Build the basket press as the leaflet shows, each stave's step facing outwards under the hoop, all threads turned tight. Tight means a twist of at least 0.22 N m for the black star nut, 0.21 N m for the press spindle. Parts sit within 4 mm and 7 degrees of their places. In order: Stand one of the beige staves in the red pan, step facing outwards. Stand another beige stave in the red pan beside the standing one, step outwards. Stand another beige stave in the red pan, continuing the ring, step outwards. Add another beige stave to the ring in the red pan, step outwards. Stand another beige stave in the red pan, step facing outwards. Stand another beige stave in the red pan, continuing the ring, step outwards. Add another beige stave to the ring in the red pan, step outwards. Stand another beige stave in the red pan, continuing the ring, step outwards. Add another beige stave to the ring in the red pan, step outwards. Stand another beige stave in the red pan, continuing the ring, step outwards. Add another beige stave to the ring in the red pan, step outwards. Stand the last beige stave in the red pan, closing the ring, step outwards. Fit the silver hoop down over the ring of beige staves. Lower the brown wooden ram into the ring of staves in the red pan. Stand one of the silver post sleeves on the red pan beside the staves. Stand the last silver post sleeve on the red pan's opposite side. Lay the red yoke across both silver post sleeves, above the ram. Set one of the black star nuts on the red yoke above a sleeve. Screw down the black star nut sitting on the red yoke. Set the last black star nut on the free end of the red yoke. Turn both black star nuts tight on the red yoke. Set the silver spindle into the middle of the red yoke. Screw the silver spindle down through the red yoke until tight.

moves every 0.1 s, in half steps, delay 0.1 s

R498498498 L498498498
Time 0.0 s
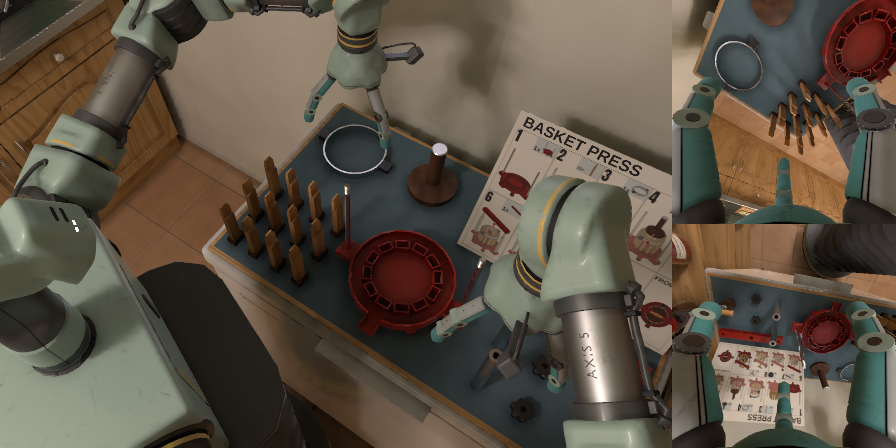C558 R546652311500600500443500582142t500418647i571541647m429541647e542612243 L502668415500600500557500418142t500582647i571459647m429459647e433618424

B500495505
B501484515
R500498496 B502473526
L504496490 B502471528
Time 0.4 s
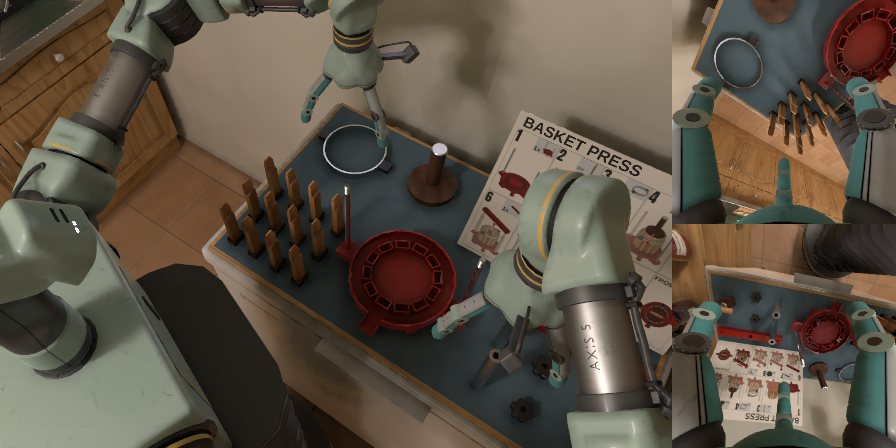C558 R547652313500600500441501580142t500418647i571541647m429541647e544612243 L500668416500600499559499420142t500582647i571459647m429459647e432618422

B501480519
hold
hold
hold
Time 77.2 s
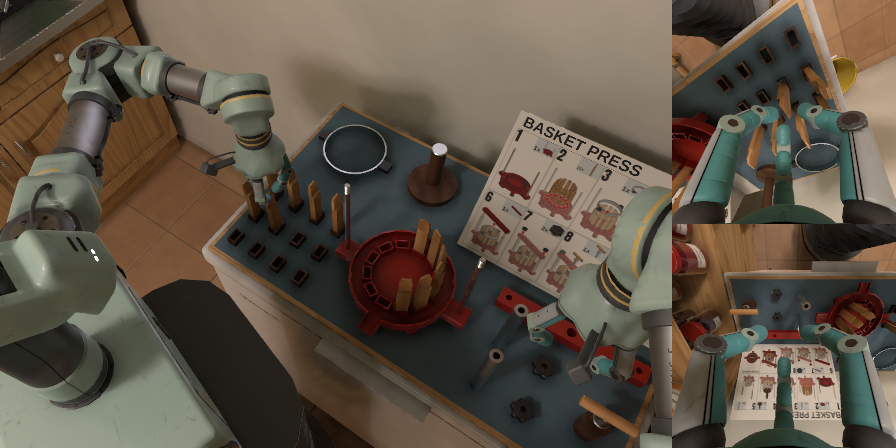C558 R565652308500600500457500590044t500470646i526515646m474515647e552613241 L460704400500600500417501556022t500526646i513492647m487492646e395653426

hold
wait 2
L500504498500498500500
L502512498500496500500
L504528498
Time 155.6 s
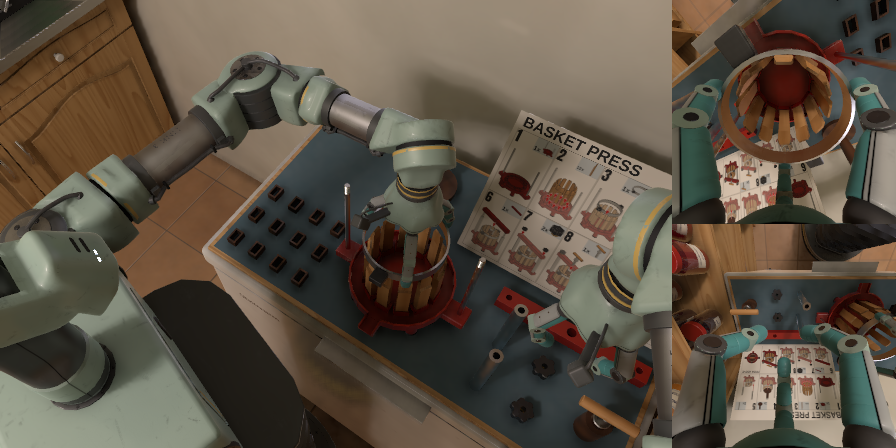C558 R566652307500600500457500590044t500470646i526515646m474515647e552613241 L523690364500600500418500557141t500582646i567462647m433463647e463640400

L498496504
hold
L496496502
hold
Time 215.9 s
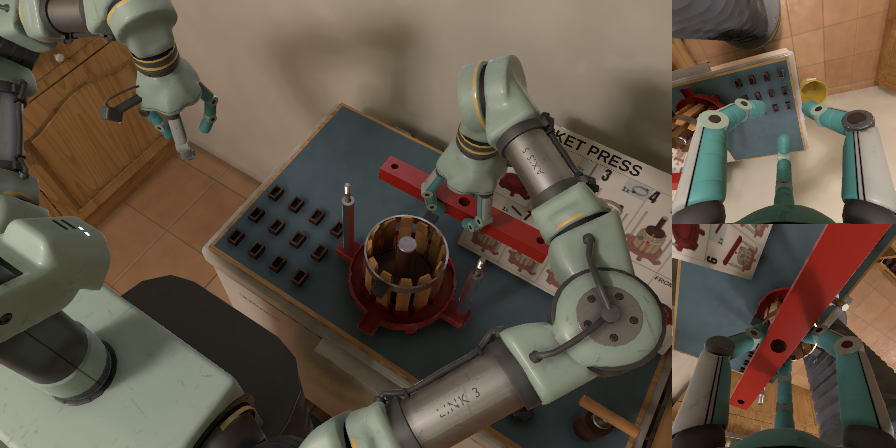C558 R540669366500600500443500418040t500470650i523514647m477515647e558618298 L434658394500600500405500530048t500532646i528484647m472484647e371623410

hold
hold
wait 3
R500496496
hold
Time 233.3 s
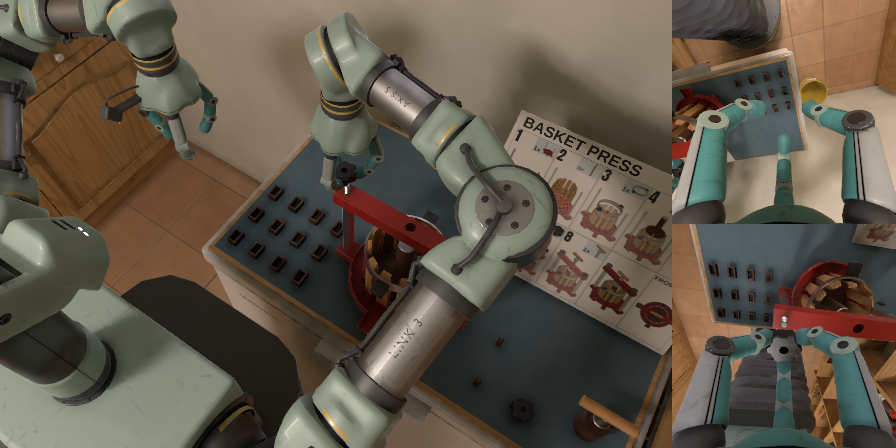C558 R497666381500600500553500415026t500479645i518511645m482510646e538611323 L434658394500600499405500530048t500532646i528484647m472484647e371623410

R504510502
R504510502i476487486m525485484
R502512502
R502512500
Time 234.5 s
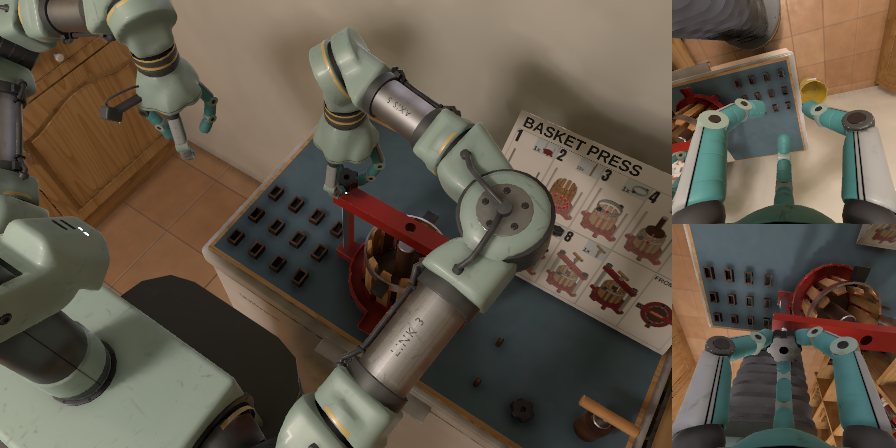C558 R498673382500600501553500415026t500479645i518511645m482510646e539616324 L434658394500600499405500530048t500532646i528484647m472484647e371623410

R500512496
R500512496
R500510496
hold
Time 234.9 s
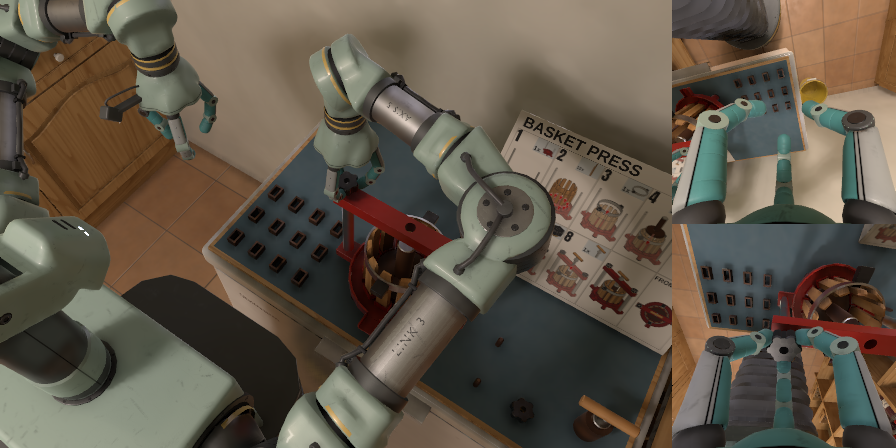C558 R498675382500600501553500415026t500479645i518511645m482510646e539617325 L434658394500600499405500530048t500532646i528484647m472484647e371623410

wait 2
R500502496t500511495i486493493m514492492
R500500496t500501500i498499500m502499500 L500496496
Rt500499500i501501500m499501500 L500494496
Rt500498500i502501500m498501500
R500500496t500497500i503501500m497501500 L502492498
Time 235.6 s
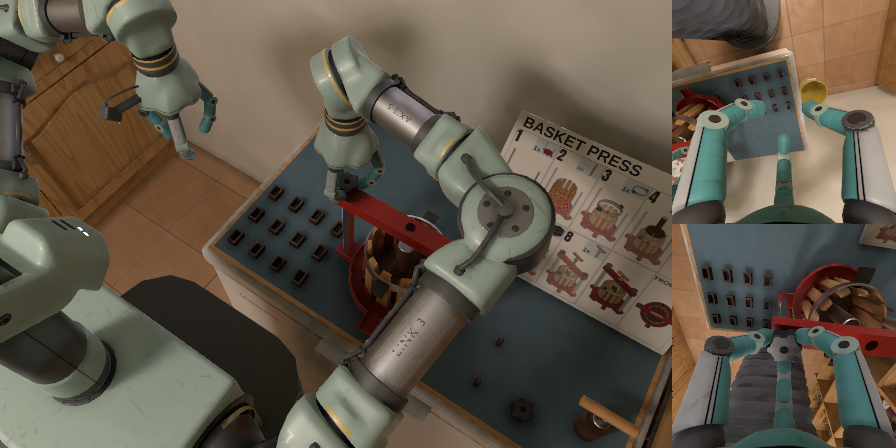C558 R498675382500600501553501415030t500477646i520512646m481511646e539617325 L434658394500600500405500530048t500532646i528484647m472484647e371623410

R500496496t500493500i506503500m493504500
R500482496t500488500i509505500m490506500 L502492496
R502468494t500492500
R507446486500498500500 L500492496
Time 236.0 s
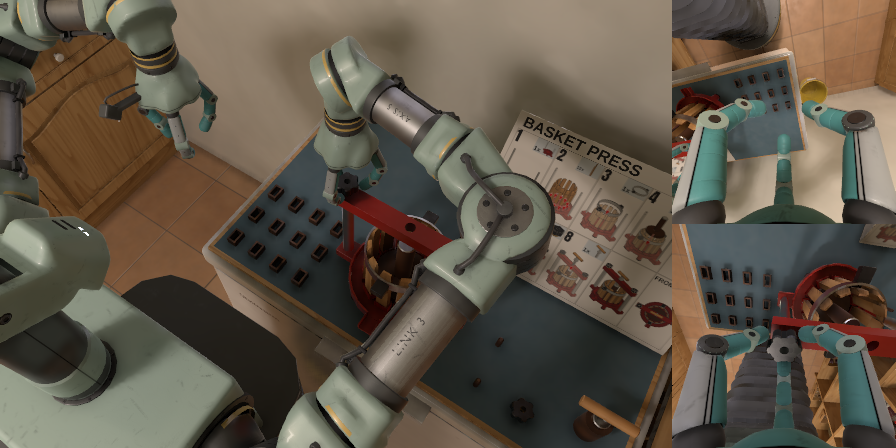C558 R498675382500600500553500415044t500470646i526515646m475515646e539617325 L434657394500600499405500530048t500532646i528484647m472484647e371622410

R519434469500494500500t500499501m498501501
R544440434500486500500 L500494496
R568460399500476500500 L500494496
R591488368500468500500
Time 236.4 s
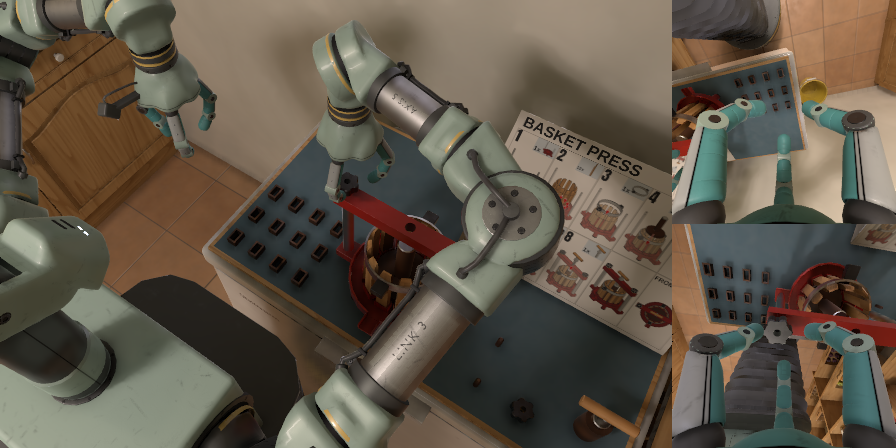C558 R500667379500600500555500417054t500465647i530517646m469518647e540612321 L434657394500600499405500530048t500532646i528484647m472484647e371622410

R603512352498464500500 L502492494
R608530346498462500500
R610542348498460500500 L502494496
R613552354500458500500 L510502496
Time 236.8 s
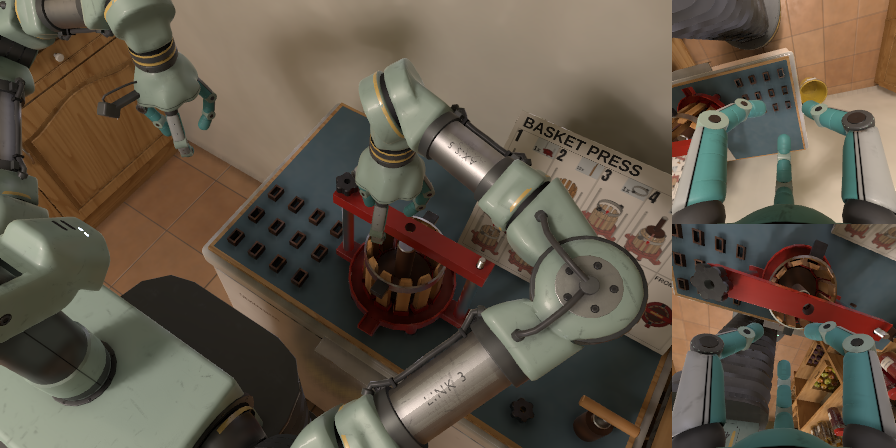C558 R515667358500600500569500428054t500465647i530517646m470518647e554612300 L434656394500600499405500530048t500532646i528484647m472484647e371621410

R615560362500458500500 L526510493500498500500
R619568369498458500500 L556514488500492500500
R623576375498460500500 L587516483500484500500
R626584383498460500500 L621520477500476500500
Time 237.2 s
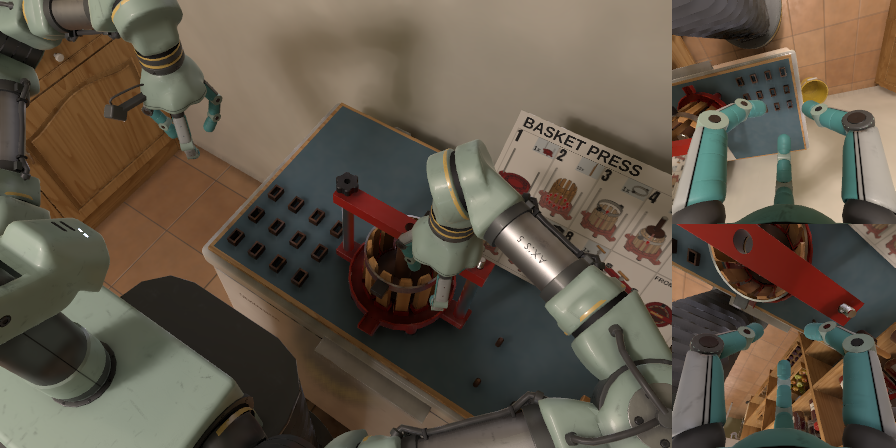C558 R535677335500600501585500447054t500465647i530517646m470518647e566622267 L439657393500600499404500528048t500532646i528484647m472484647e378622411

R628592389498458500500 L645524473500472500500
R624600397500458500500 L659526470502468500500
R621610405500458498500 L665526468502468498500
R609624414500458498500 L665522468502466498500
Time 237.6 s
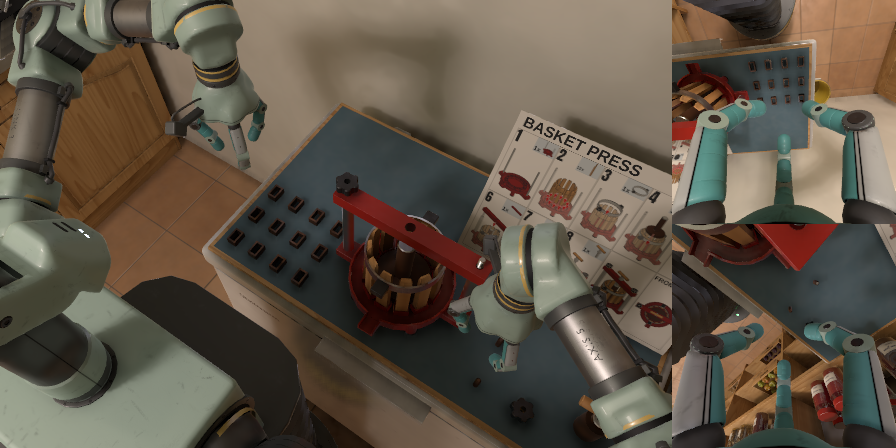C558 R555692318499600500594501466054t500465647i530517646m470518647e567634246 L461661389499600500401499513048t500532646i528484647m472484647e402624411

R597636424500460498500 L663518468502466498500
R574642441498464498500 L651514470500470498500
R552638456500472498500 L633512475500476498500
R531614473500482498500 L599514480500484498500
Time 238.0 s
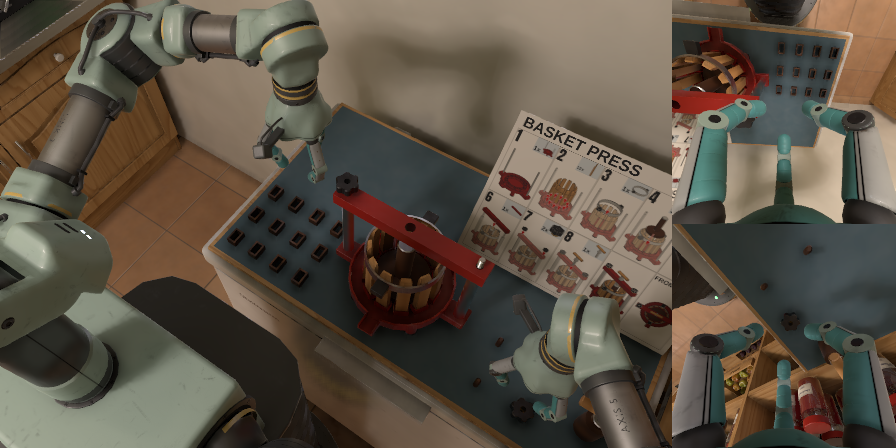C558 R570713307499600500599501486054t500465647i530517646m470518647e566643237 L487664384499600500400499496048t500532646i528484647m472484647e425624404

R513584485 L566514488502490498500
R504548494 L534510493
hold
hold
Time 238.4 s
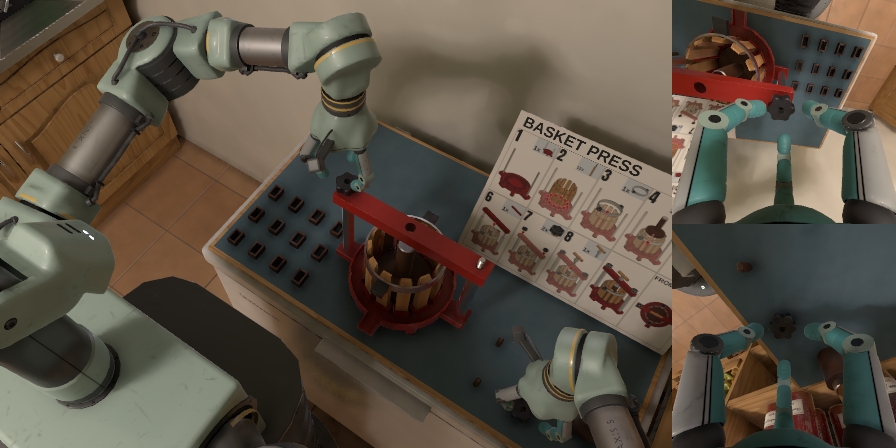C558 R573726305500600500600500492054t500465647i530517646m470518647e566646237 L498666382499600500400499490048t500532646i528484647m472484647e432625401

hold
hold
hold
hold
R496496500
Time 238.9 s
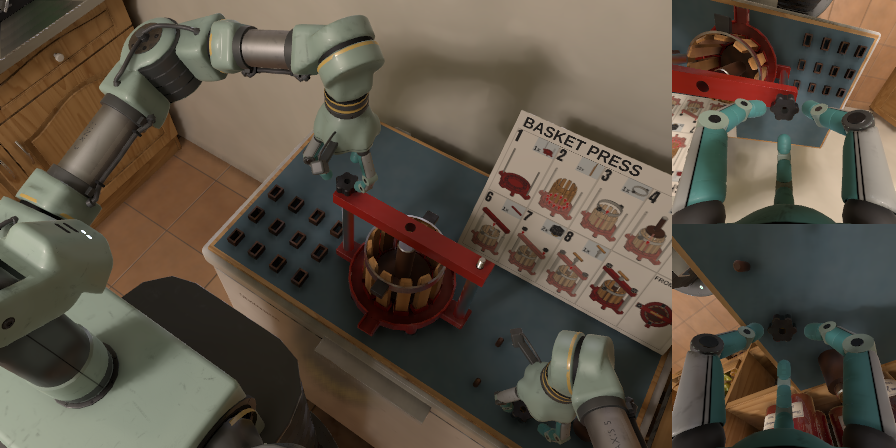C558 R573727304500600500600500492054t500465647i530517646m470518647e566647237 L498667382500600500400500490048t500532646i528484647m472484647e433626401

R494496502 L494498500
hold
hold
R496496500
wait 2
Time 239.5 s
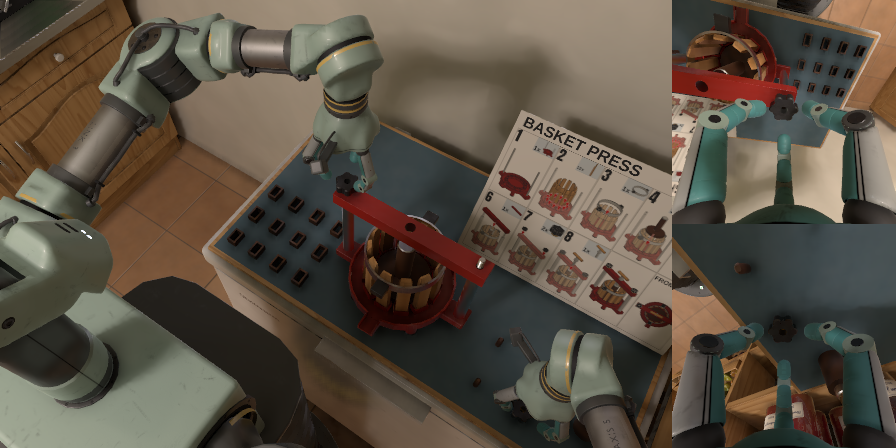C558 R573727305500600500600500492054t500465647i530517646m470518647e566646238 L498667382500600500400500490048t500532646i528484647m472484647e432626401

R496502500 L496502498500506500500
R494512502500498500500 L496510500500514500500
R492528502 L496526500498518500500
R492540500 L496542500498518500500
R494540500 L496544500
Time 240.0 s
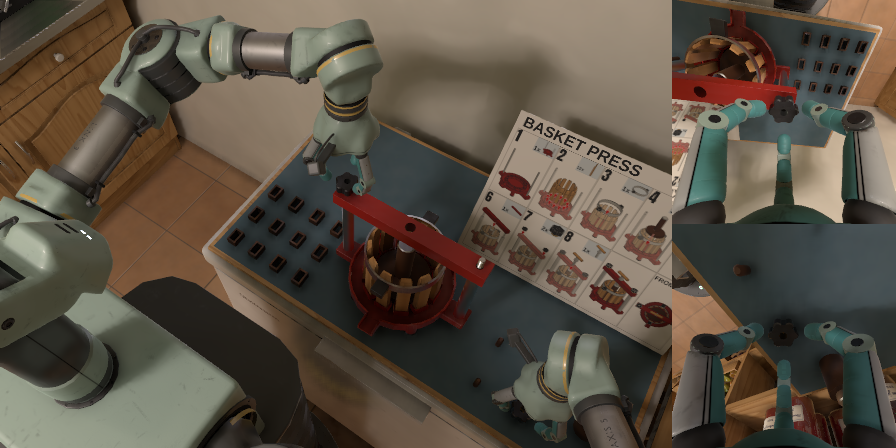C558 R572730305500600500600500493054t500465647i530517646m470518647e566647239 L498670382500600500400500498048t500532646i528484647m472484647e432628402

R496532498 L496538500
R498520498 L496522498
hold
hold
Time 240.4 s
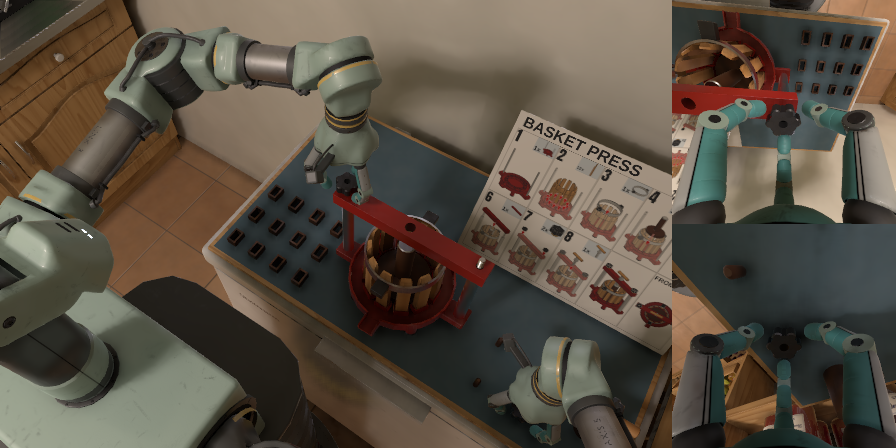C558 R572735305500600500600500493054t500465647i530517646m470518647e567649240 L498675383500600499400500501048t500532646i528484647m472484647e432631403

hold
hold
Rt500505500i497499501m504498500 Lt500496500i497502500m504502500
Rt500506500i497498501m505497500 Lt500495500i496502500m505502500
R496496500t500506500i496498501m505497500 Lt500495500i496502500m505503500
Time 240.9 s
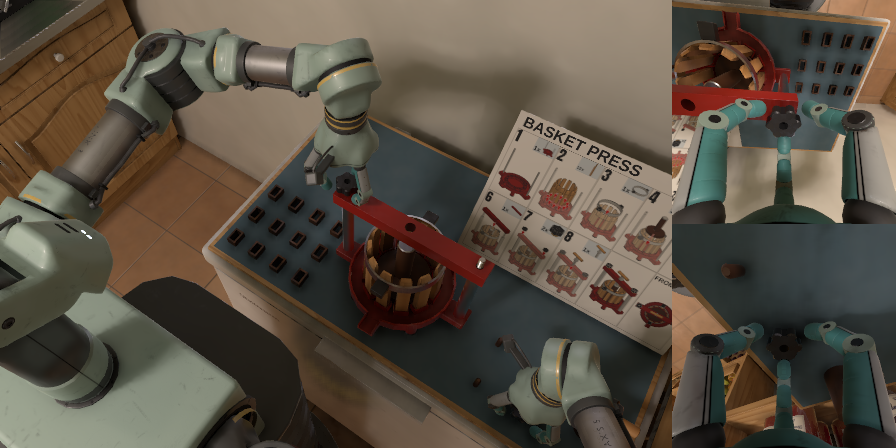C558 R572735305500600500600500493050t500468647i529517647m471517647e567649240 L498675382500600500400500501044t500530646i526485647m474485647e432631403

Rt500506500i495497500m505497500 Lt500495500i496502500m505503500
Rt500506500i495497500m505497500 Lt500495500i496502500m505503500
Rt500506500i495497500m505497500 Lt500495500i496502500m505503500
Rt500506500i495497500m505497500 Lt500495500i496503500m505503500
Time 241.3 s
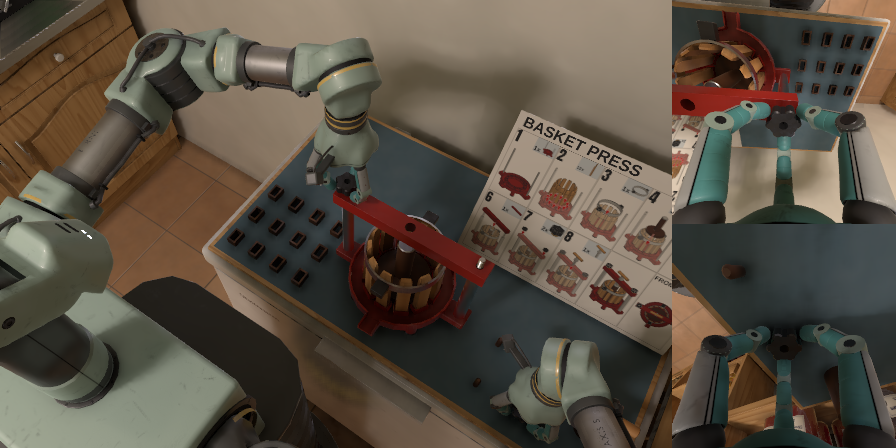C558 R572735305500600500600500493038t500474647i525514647m477514647e567649240 L498675382500600500400500501033t500524646i522487647m479488647e432631403

Rt500506500i495497500m505497500 Lt500499500i499501500m502501499
Rt500502499i498499499m502499499 Lt500492496i489507495m512507494
Rt500509496i489493495m511493495 Lt500484492i479512488m522513487
Rt500517492i479488488m521487488 Lt500479489i474515483m527516482
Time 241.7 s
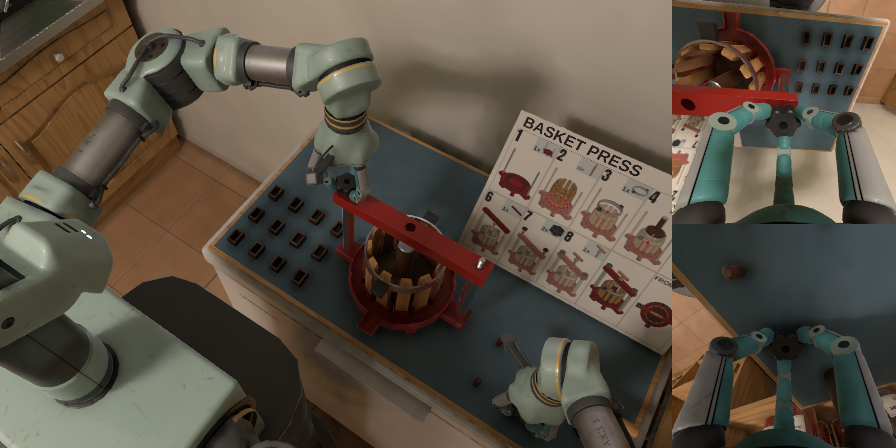C558 R572735305500600500600500493031t500478648i522512648m480512648e567649240 L498675382500600500400500501030t500522647i520488647m481489647e432631403

Rt500522488i473484483m527483482 Li475514484m526515483
R498494498m526484483 Li476514486
R498482498i476486485e502488504 Le504500498
R496462500500498498500
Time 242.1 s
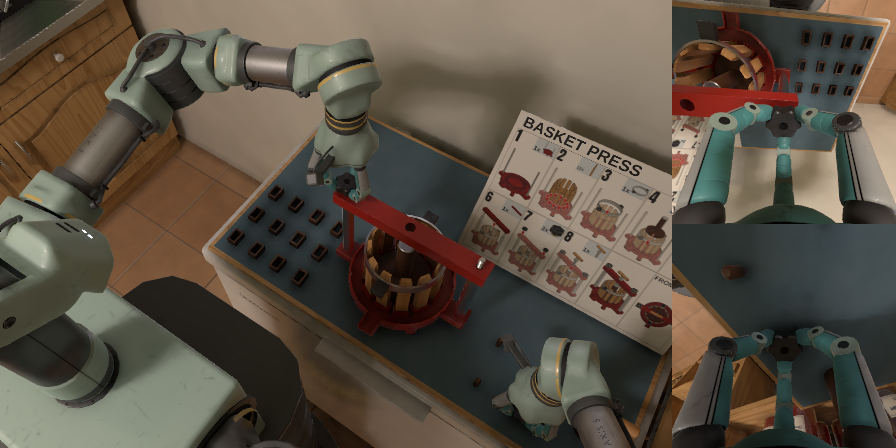C558 R572735305500600500600500493026t500480646i519511646m482511646e567649240 L498675382500600500400500501026t500521646i519489646m482489646e432631403

R494424508500490500500i476485485
R491390518500478500500
R485358539500460500500
R478340559500446500500
